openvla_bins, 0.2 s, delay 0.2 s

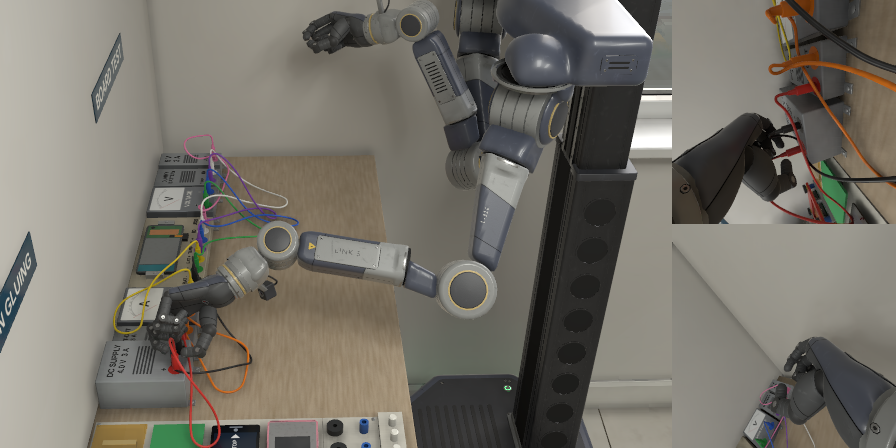R -63 -356 1755, -88 47 4, -24 -53 81, 10, tips 18 29 107, 18 65 108, 7 43 74, -10 40 66, -21 39 59. L -249 202 1346, -25 86 -44, 96 16 -22, 9, tips 17 -30 106, 18 -64 108, 6 -43 74, -10 -40 66, -21 -39 60. Base. Camera 999, 1 -84 -55

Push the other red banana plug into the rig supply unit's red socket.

128 128 128 128 128 128 27 128 128 128 128 128 128 128 128 128 128 128 128 128 128 128 128 128 128 128 128 128 20 128 127 128 128 129 128 128 128 128 128 128 128 128 128 128 128 128 128
